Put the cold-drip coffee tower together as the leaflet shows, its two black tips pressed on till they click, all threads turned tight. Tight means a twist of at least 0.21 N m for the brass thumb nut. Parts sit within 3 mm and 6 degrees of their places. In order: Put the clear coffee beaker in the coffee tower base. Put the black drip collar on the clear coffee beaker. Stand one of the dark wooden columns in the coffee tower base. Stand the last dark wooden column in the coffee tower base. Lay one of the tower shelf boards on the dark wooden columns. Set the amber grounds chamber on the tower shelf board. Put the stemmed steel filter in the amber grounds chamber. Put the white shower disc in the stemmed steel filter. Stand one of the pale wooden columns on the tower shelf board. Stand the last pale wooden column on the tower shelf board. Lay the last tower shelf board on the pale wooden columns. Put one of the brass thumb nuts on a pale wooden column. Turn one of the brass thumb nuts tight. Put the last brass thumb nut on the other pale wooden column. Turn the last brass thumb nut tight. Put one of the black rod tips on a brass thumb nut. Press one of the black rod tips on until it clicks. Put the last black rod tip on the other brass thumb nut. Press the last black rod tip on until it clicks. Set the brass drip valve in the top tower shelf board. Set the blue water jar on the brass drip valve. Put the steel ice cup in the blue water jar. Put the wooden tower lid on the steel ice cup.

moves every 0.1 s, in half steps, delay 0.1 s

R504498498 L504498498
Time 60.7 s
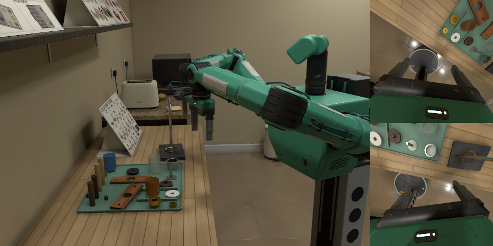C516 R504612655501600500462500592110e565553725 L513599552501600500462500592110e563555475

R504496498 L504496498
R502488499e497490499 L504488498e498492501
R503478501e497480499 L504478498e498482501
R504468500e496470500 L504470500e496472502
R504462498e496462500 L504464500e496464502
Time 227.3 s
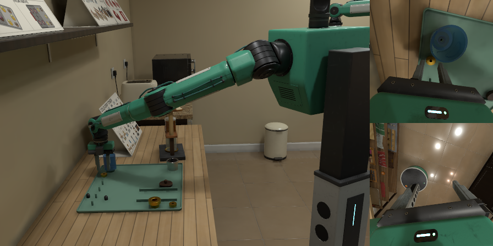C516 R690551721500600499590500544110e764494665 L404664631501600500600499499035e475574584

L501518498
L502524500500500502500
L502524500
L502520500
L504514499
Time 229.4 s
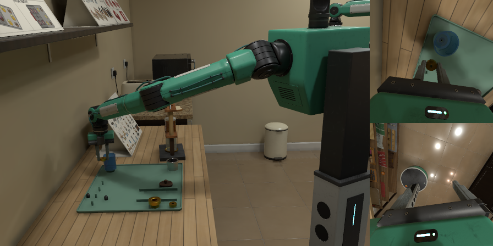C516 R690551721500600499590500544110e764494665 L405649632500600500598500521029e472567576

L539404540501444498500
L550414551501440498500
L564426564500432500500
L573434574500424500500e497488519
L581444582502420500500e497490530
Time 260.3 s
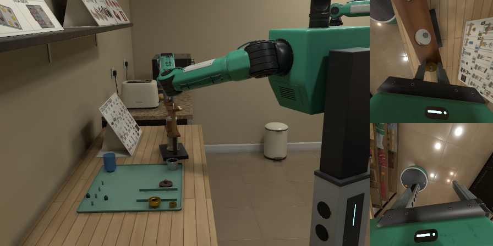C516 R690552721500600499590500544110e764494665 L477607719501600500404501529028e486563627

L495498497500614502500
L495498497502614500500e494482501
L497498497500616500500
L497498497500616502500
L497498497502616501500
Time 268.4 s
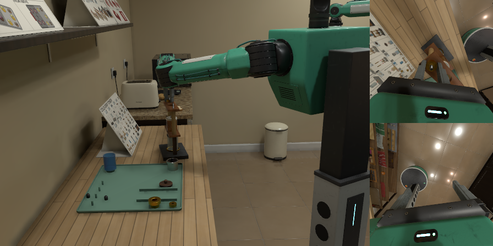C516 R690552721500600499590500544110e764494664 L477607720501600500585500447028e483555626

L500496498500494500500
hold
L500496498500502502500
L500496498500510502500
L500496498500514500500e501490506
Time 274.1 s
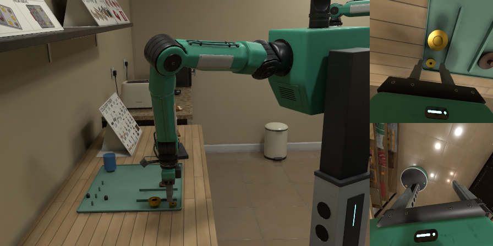C516 R690551721500600499590500544110e764494665 L483663559500600500502500600044e486524520

L512518499
L511524501
L506528500499500502500
L504524499
L502516500500500500500
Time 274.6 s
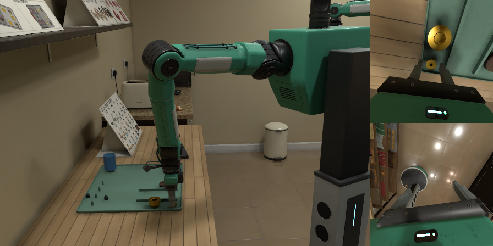C516 R690551721500600499590500544110e764494665 L485669559500600499502501600044e484528522

L501508498
L501504498502500500476
hold
hold
hold
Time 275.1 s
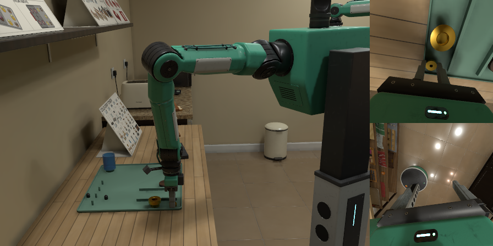C516 R690552721500600499590500544110e764494665 L485670559500600499502501600029e483529523

hold
L500500500
L500494500
L500486500
L502476500
L501464504500498500500
L502454516500496500500
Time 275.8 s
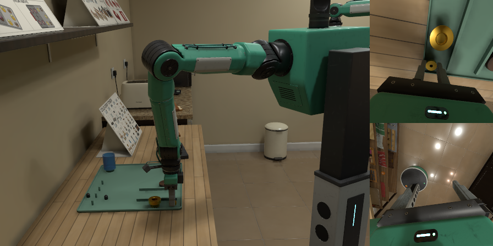C516 R690551721500600499590500544110e764494665 L485667559500600500502500600028e484527522

L504450538500492500500
L506450563500488500500e509496487
L505446583500484500500e504508493
L505440600500482500500
L507436606500478500500
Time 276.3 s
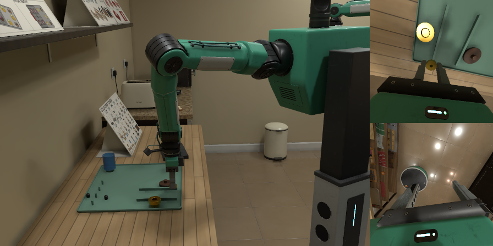C516 R690551721500600499590500544110e764494665 L485654572500600500493500600028e487524518

L507436606500476500500
L507438606502474500500
L507436608502472500500
L507436608500472500500
L505436608500470500500
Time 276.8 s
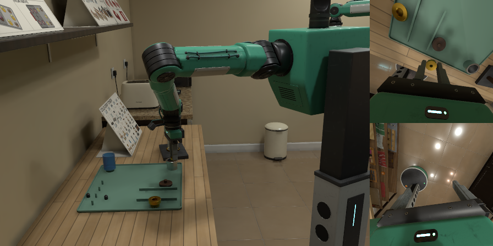C516 R690551721500600499590500544110e764494665 L486637602500600499470501595028e482531525

L505438606500470502500
L507438606502470500500
L507436606502470500500
L507436606500470500500e472530592
L507436606500472500500e475522597
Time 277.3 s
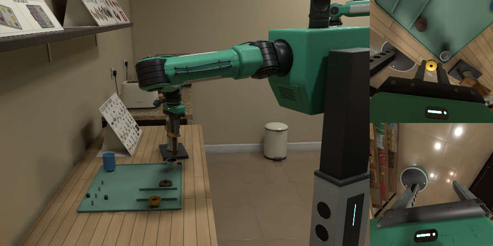C516 R690551721500600499590500544110e764494665 L487620632501600499444501583028e473542543

L505436608500472502500
L507438606500474502500
L507438606502476500500
L506436604502478500500
L507442597502482500500e503496600
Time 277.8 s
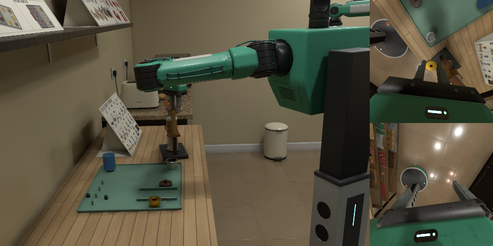C516 R690552721500600499590500544110e764494665 L488603662500600499425501566028e468547571

L503452584500486500500e506492589
L498466571500490502500e509496574
L491486552500494502500e508496556
L484500535502496500500e507502533
L481512515502498500500e504508515
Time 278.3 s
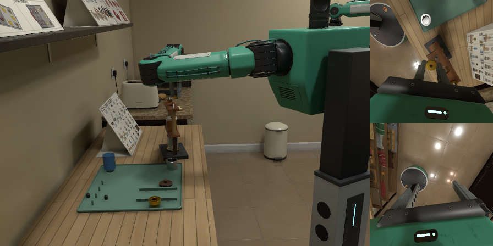C516 R690552722500600499590500544110e764494665 L487593684500600499417501556028e470546594

L482518503e502506508
L489514497
hold
hold
hold
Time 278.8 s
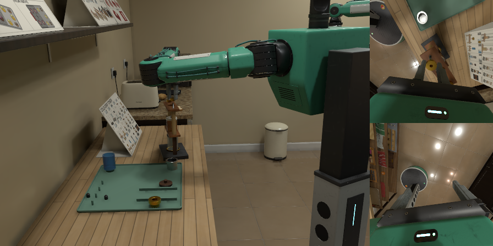C516 R690551721500600499590500544110e764494665 L483596687500600500417501555028e470547595

hold
hold
hold
L501498496
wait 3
L501498496
L500502494
L501504489
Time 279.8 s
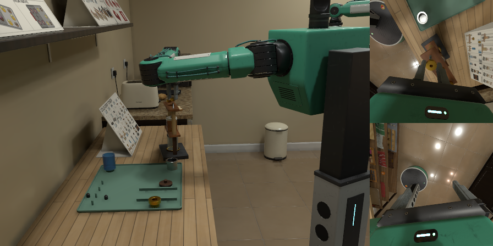C516 R690552721500600499590500544110e764494665 L484596686500600500417501555028e470547594

L501504489
L500504492
L501506496
L501508498
L501508498
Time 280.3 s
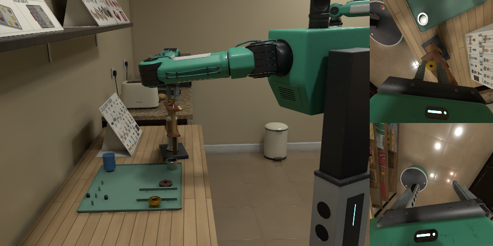C516 R690551721500600499590500544110e764494665 L484598685500600500416501555028e470547593

L501508498
L501510498
L501510498
L501508498
L501508498
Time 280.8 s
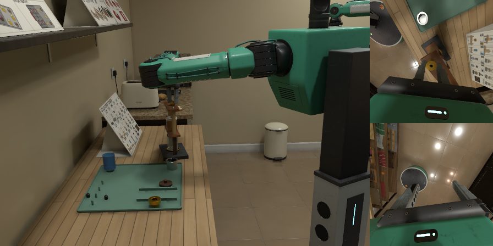C516 R690552721500600499590500544110e764494665 L484601685500600500416500555028e470549593

L501508498
L501508496
L501508496
L501508498
L501508498
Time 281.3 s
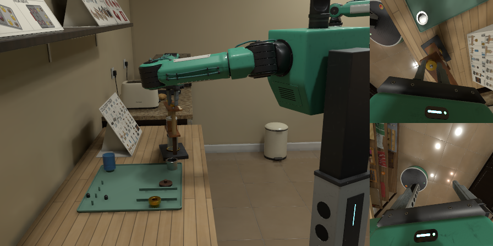C516 R690552721500600499590500544110e764494665 L484604685500600500417500555028e470550593

L501506498
L501498498
hold
hold
hold
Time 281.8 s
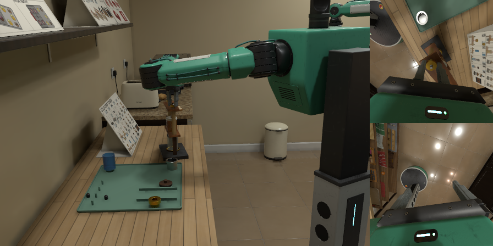C516 R690552721500600499590500544110e764494665 L484604685500600500417500555028e470550593

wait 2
L501498498500548500500
L501498498500594500500
L501498498500610500500
L501498498500612500500e500490508
L501498498500614500500
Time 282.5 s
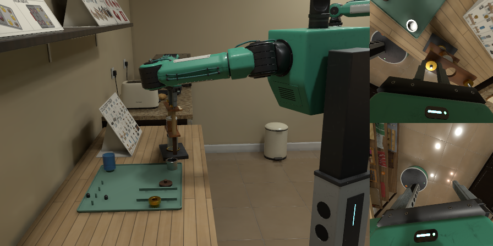C516 R690552721500600499590500544110e764494665 L483604685500600500458500591028e470550593

L501498498500614500500
L503498497500612500500
L501498498500612500490
L503498497498614500500e501490510
L503498497498612500500
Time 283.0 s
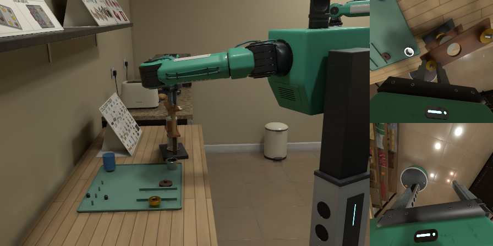C516 R690552721500600499590500544110e764494665 L484604685501600499560500580027e470549593

L503498497500612500500
L503498497500612500500
L503498497500614500500
L503498497500614500500e501494504
L503498497500614500500
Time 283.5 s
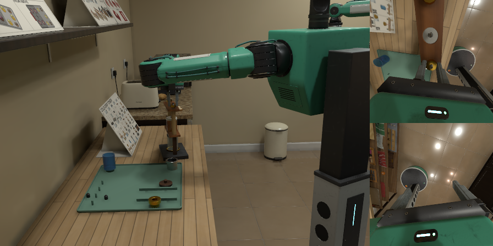C516 R690551721500600499590500544110e764494664 L484604685500600499599499486027e470548594

L503498497500612500500
L503498497500612500500e500494506
L503498495500612500500
L503498495500614500500
L503498495500614500500
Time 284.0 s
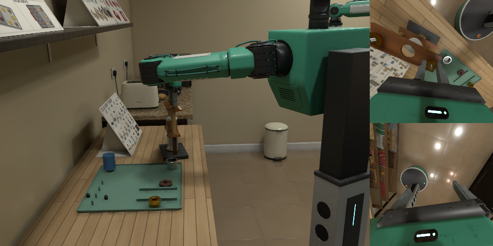C516 R690552721500600499590500544110e764494664 L484604685500600499536499407027e470546594

L503498495500612500500e500496502
L503498495500612500500
L503498495500612500500
L501498496500614500500e500498502
L501498496500614500500
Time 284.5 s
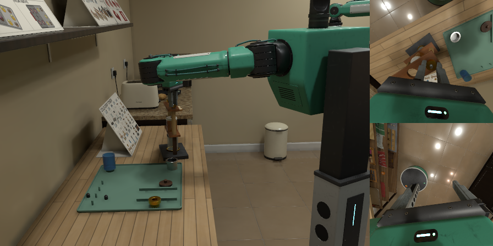C516 R690552721500600499590500544110e764494665 L484604685500600499436500423027e470546593

L501498496500604500514
L501498496500564500500
L501498498500524500500
hold
L500498498500492500500
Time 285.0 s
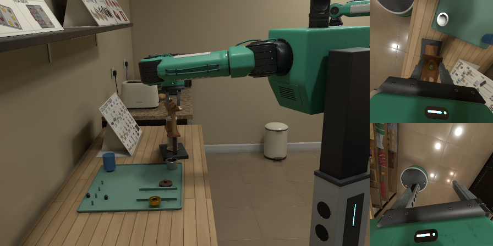C516 R690551721500600499590500544110e764494665 L484604685500600499401500486041e470545593

L500498500500452500500e500492508
L500498500500408500500
L500496500500390500500
L500498498500386500500
L501500498500386500500
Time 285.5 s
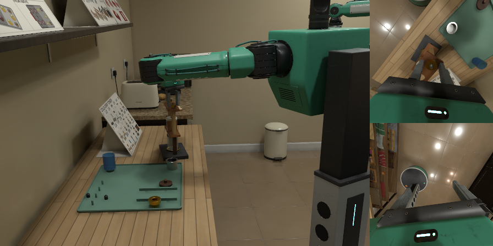C516 R690551721500600499590500544110e764494664 L484604685500600499424500435041e470545593

L501500498500386500500e501498504
L501498498500388500500
L500496498500388500500
L501498496500386500500
L501498498500388500500
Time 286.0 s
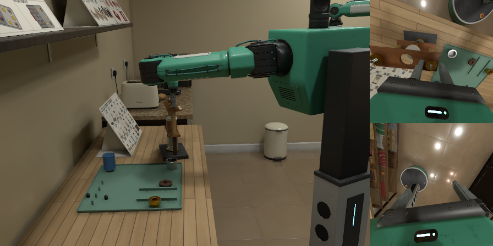C516 R690552721500600499590500544110e764494665 L484604685501600499522499402041e470546593

L501500498500388500500e501502504
L500498498500386500500
L500498498500386500500
L501500498500386500500e501502504
L501498498500386500500
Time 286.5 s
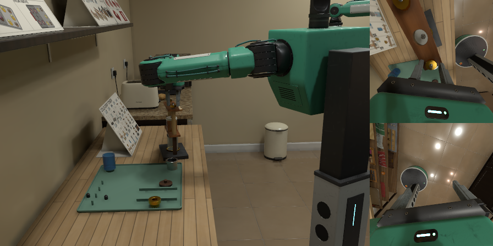C516 R690552721500600499590500544110e764494665 L484604685501600499596499472041e470547593

L500498498500388500500
L500498498500388500500
L501498498500388500500e501502504
L501500496500386500500
L501498496500386500500
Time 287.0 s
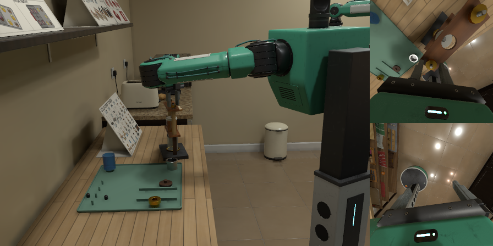C516 R690552721500600499590500544110e764494665 L484604685500600499570500571041e470548593

L501498498500388500500e501504504
L500498498500388500500
L500498498500386500500
L501498498500386500500e501502504
L501498498500388502500
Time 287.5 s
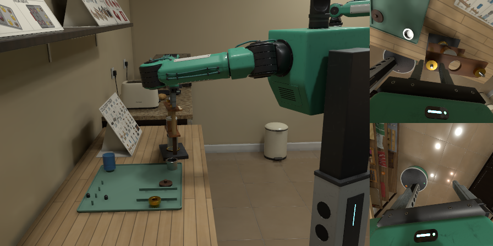C516 R690552721500600499590500544110e764494665 L484604685501600499470501596041e470550593

L500498498500394502479
L501500498502434500500
hold
L501500496500498500500
hold
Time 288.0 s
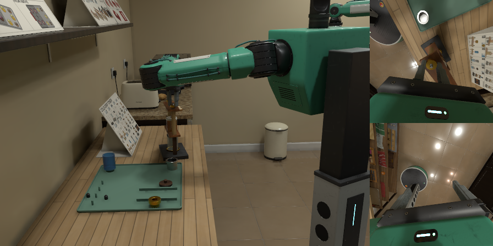C516 R690552721500600499590500544110e764494665 L484604685500600499415501552028e470550593

hold
L501500496500548500500
L501500496500596500500e500490506
L501500496500614500500
L501500496500616500500
L501500498500614500500
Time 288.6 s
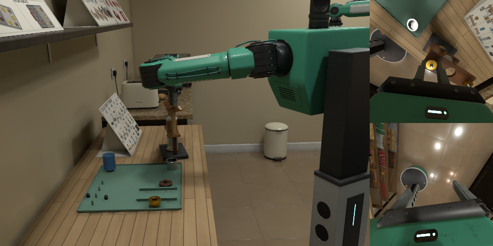C516 R690552721500600499590500544110e764494665 L484604685500600499456501590028e470549593

L501500498500614500500
L501500498500614500500e501496504
L501500498500614500500
L501500498500614500500
L501500498500614500500e500492506
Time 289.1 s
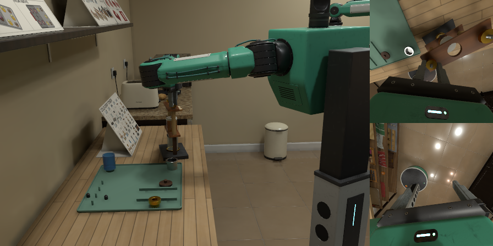C516 R690551721500600499590500544110e764493665 L484604685500600500558500581028e470549593

L501500498500612500500
L501500498500612500500
L501500498500614500500
L501500498500614500500
L503500497500614500500e500490508
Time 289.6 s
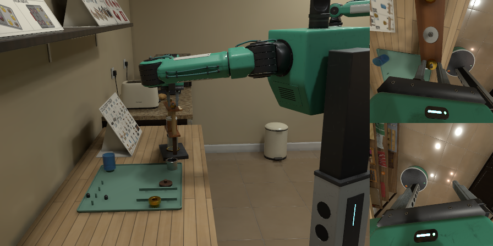C516 R690551721500600499590500544110e764494665 L484604685501600499599499488028e470548593

L503500497500614500500
L503500497500614500500
L503500497500614500500
L503500497500614500500
L503500497500614500500e501496504
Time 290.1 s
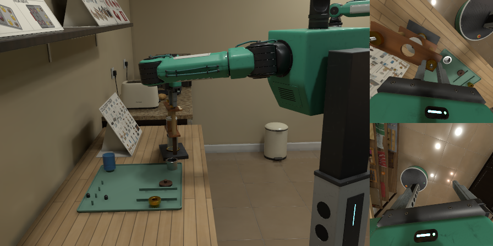C516 R690551721500600499590500544110e764494664 L484605685500600499536499407028e470546593

L503500497500612500500
L503500497500614500500
L503500497500614500500e500498502
L503500497500614500500
L503500497500614500500
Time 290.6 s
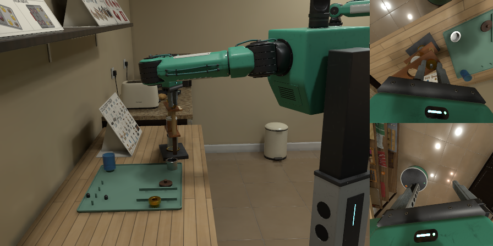C516 R690551721500600499590500544110e764494665 L484605685500600499435500424028e470545593

L503500495498606500513
L503500495498566500500e500492508
L501498498
hold
L500498498502492500500
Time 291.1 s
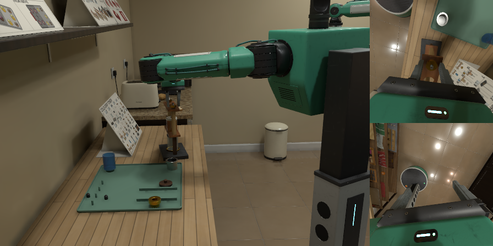C516 R690552721500600499590500544110e764494664 L484605685500600499401500486041e470544594

L500500498502452500500
L501498498500410500500
L501498498500392500500
L501498498500386500500
L501498498500386500500e501500504
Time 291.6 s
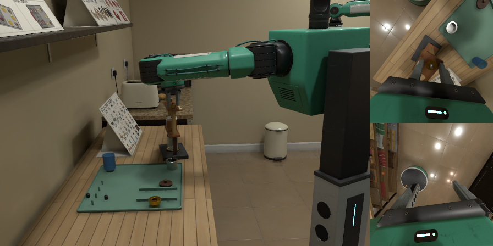C516 R690551721500600499590500544110e764494665 L484605685500600499424500435041e470546593

L500498498500388500500
L500498498500386500500
L501500498500386500500
L501498498500386500500e500500502
L501498496500388500500
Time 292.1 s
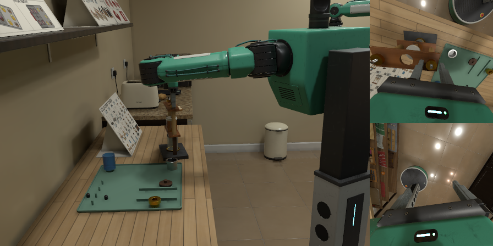C516 R690552721500600499590500544110e764494665 L484605685500600499521499402041e470547593

L499498496500388500500
L500500498500386500500
L500498498500386500500e501502504
L501498498500386500500
L501498498500386500500
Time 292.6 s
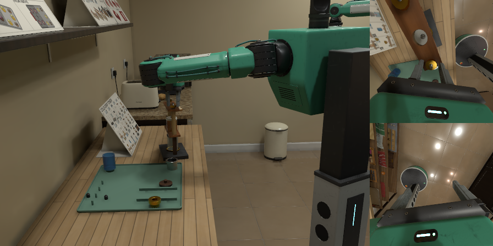C516 R690551721500600499590500544110e764494665 L484605685501600499596499472041e470547593

L501498498500388500500e501502504
L501498498500388500500
L500498498500388500500
L500500498500388500500e501504504
L501500498500386500500
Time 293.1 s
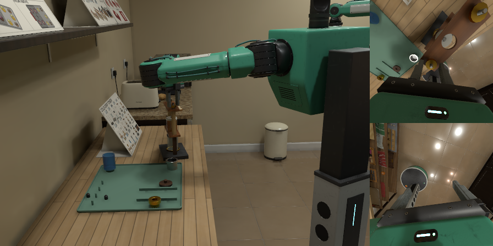C516 R690552721500600499590500544110e764494665 L484605685500600499571500571041e470549593

L501498498500386500500
L501498498500388500500
L500498498500388502500e500500502
L500498498500386502500
L501498498500386500500
